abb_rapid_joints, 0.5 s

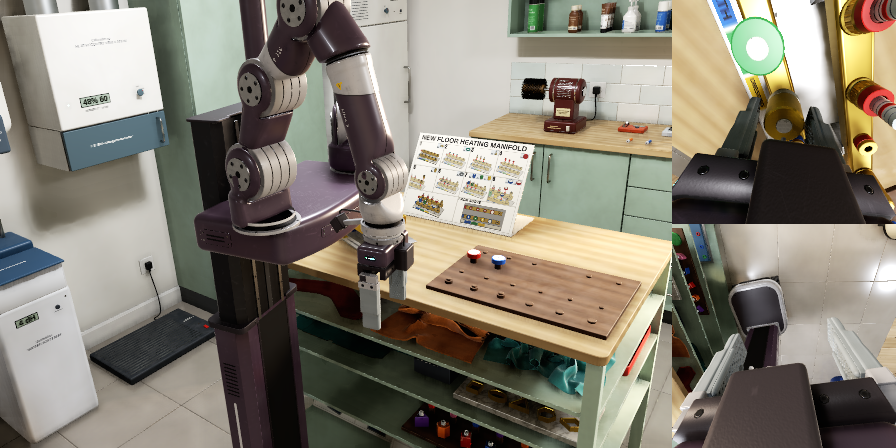R joints 13 19 11 133 0 18 -13, 329 -248 269, 0 0 -100, 0 -100 0, 94. L joints 120 46 39 68 0 23 0, -167 578 112, -4 7 -100, 86 51 0, 52. Torso joints 904. Base. Camera 693 -1024 759, -46 81 -37, 88 48 -6
T_ROB_R: MoveAbsJ [12.6,18.8,10.7,132.5,0.0,18.1,-12.6], vmax, fine, tool0;
T_ROB_R: g_MoveTo 94.0;
T_ROB_L: MoveAbsJ [120.3,45.7,38.7,68.0,-0.2,22.8,0.3], vmax, fine, tool0;
T_ROB_L: g_MoveTo 51.8;
Set_torso [904.1];
Set_base [0.0,0.0,0.0];

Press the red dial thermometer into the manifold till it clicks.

T_ROB_L: MoveAbsJ [117.5,28.1,44.5,84.3,-0.3,19.1,2.7], vmax, fine, tool0;
Set_base [-0.1,0.0,0.0];
